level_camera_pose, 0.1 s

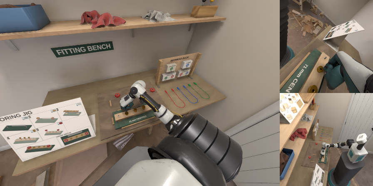R -97 598 392, -1 100 1, -93 -1 -36, 0, tips 21 44 81, 16 55 126, 6 43 74, -10 40 66, -22 39 60. Base. Head -42 46. Camera 699, 0 72 69, 100 0 0
R476649348499600501407499464000t500500500i500500500m500500500r500500500l500500500 B500500500 E500500

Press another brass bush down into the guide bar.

R485647351499600501407499464000i501494498
